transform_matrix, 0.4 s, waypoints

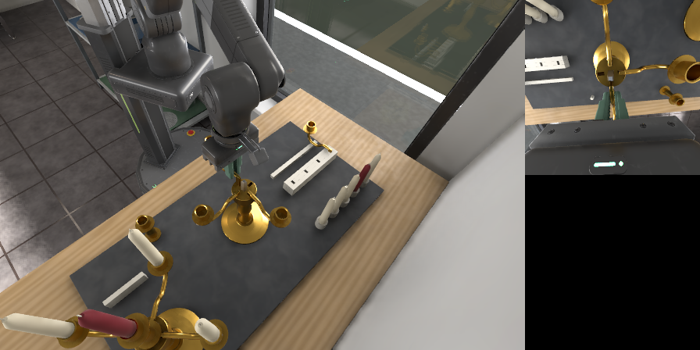R 485 -414 227, -2 1 -100, -45 -90 0, 8. Camera 649 -738 742, -16 54 -83, 94 33 4
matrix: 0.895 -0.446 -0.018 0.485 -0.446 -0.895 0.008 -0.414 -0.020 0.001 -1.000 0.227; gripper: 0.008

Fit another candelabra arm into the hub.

matrix: 0.895 -0.446 -0.020 0.485 -0.446 -0.895 0.009 -0.413 -0.022 0.001 -1.000 0.210; gripper: 0.000
